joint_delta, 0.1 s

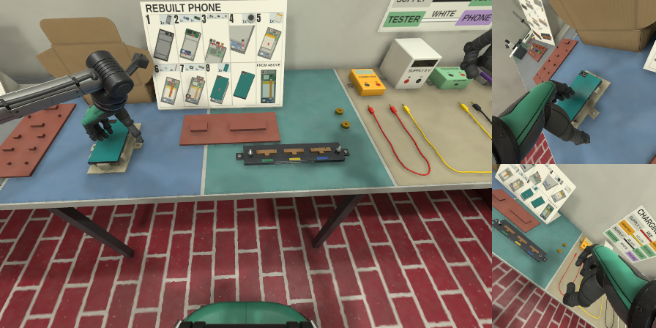R joints 134 95 -103 122 -91 77 -161, 434 -358 290, -1 0 -100, 98 17 -1, 24, tips 17 20 106, 16 73 108, 6 44 74, -10 40 66, -21 39 59. L joints 81 52 -84 91 49 -95 111, 560 330 64, -2 -6 -100, -32 -95 6, 89, tips 15 6 124, 21 -99 126, 4 -99 126, -12 -100 121, -27 -97 106. Torso joints 230. Base. Head 0 45. Camera 141 0 492, 60 0 -80, 0 -100 0

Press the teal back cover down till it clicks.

R500500500500500500500499t500500500i500501500m500500500r500500500l500500500 L499499500499500501501501t500500500m501499499r500500500l499497499 E500499
